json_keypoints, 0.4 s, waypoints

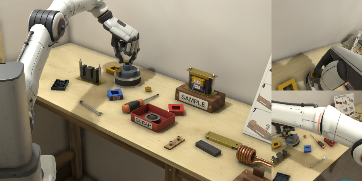R 714 -376 87, 2 0 -100, -27 -96 0, 7, tips 20 46 176, 23 87 178, 9 62 93, -14 58 83, -30 58 75. Base. Camera -1066 -263 799, 90 -8 -43, -8 -100 1
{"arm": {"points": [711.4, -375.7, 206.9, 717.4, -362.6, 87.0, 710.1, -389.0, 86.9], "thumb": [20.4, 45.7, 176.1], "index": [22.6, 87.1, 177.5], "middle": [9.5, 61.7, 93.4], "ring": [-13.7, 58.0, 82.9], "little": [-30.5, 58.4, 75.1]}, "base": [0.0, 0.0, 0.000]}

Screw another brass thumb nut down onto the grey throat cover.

{"arm": {"points": [713.0, -376.2, 205.8, 718.6, -366.8, 85.8, 709.3, -384.5, 85.7], "thumb": [22.5, 56.8, 173.4], "index": [23.2, 78.0, 175.0], "middle": [9.5, 62.8, 89.8], "ring": [-14.8, 60.2, 80.3], "little": [-30.4, 59.1, 73.0]}, "base": [0.0, -0.1, 0.000]}
